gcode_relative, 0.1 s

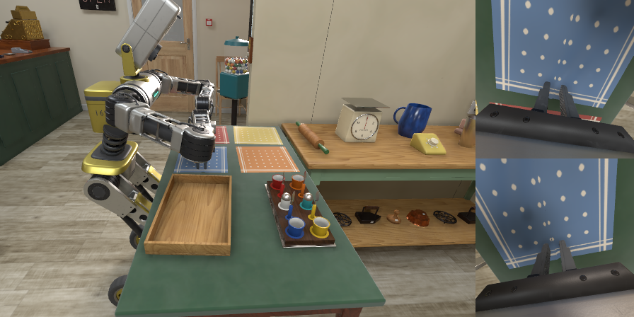R 289 -99 13, 0 0 -100, 100 -2 0, 19. L 293 91 13, 0 0 -100, -100 2 0, 20. Base. Camera 335 -1041 543, 10 88 -46, 100 -8 4

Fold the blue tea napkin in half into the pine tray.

T1 G91 G1 X0.7 Y0.3 Z1.0
T2 G91 G1 X0.0 Y0.0 Z0.0 A0.0 B0.0 C0.0 S19.8
